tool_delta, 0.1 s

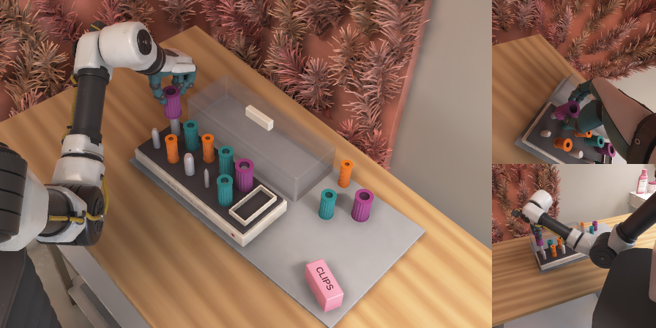R -148 889 966, 0 100 0, 62 0 78, 29, tips 16 24 124, 24 67 125, 6 68 125, -10 43 56, -22 42 51. Base. Camera 1875, 0 75 66, 100 -1 0

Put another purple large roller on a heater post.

R499501506500500500485t502520495i498489497m500490497r500500500l500500500 B500500500
